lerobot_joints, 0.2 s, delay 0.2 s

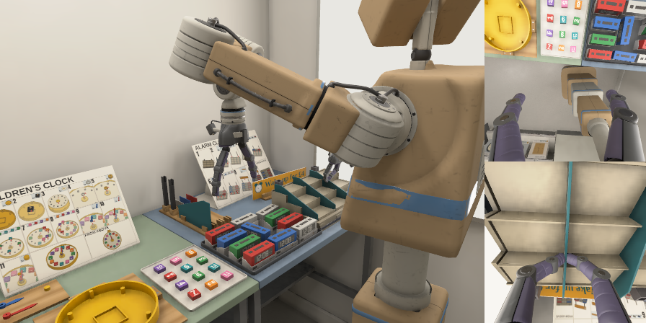R joints 82 63 -111 70 -41 1 17, 463 -552 108, 35 -3 -93, 12 99 2, 0, tips 0 -7 144, 0 7 146. L joints 118 23 -101 105 -84 25 -99, 368 179 339, 0 0 -100, 0 -100 0, 126, tips 0 75 146, 0 -74 147. Torso joints 666. Base. Camera -169 811 636, 60 -74 -29, -78 -62 -3
{"right_j1.pos": 81.7, "right_j2.pos": 63.2, "right_j3.pos": -111.2, "right_j4.pos": 69.7, "right_j5.pos": -41.3, "right_j6.pos": 0.9, "right_j7.pos": 17.0, "right_grip.pos": 0, "right_thumb_x.pos": 0.0, "right_thumb_y.pos": -6.6, "right_thumb_z.pos": 144.2, "right_index_x.pos": 0.0, "right_index_y.pos": 6.9, "right_index_z.pos": 145.6, "left_j1.pos": 118.2, "left_j2.pos": 22.6, "left_j3.pos": -100.7, "left_j4.pos": 105.0, "left_j5.pos": -83.7, "left_j6.pos": 25.0, "left_j7.pos": -98.6, "left_grip.pos": 100, "left_thumb_x.pos": 0.0, "left_thumb_y.pos": 74.6, "left_thumb_z.pos": 146.0, "left_index_x.pos": 0.0, "left_index_y.pos": -74.1, "left_index_z.pos": 146.5, "t1.pos": 666.3, "forward.pos": 0.0, "left.pos": 0.0, "turn_left.pos": 0.0}

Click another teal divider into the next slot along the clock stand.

{"right_j1.pos": 81.8, "right_j2.pos": 63.2, "right_j3.pos": -111.1, "right_j4.pos": 69.7, "right_j5.pos": -41.2, "right_j6.pos": 0.8, "right_j7.pos": 17.1, "right_grip.pos": 3, "right_thumb_x.pos": 0.0, "right_thumb_y.pos": -11.6, "right_thumb_z.pos": 144.1, "right_index_x.pos": 0.0, "right_index_y.pos": 11.5, "right_index_z.pos": 145.2, "left_j1.pos": 118.1, "left_j2.pos": 22.6, "left_j3.pos": -100.8, "left_j4.pos": 104.9, "left_j5.pos": -83.6, "left_j6.pos": 24.9, "left_j7.pos": -98.7, "left_grip.pos": 100, "left_thumb_x.pos": 0.0, "left_thumb_y.pos": 74.6, "left_thumb_z.pos": 146.0, "left_index_x.pos": 0.0, "left_index_y.pos": -74.1, "left_index_z.pos": 146.5, "t1.pos": 666.5, "forward.pos": -0.1, "left.pos": 0.1, "turn_left.pos": 0.0}
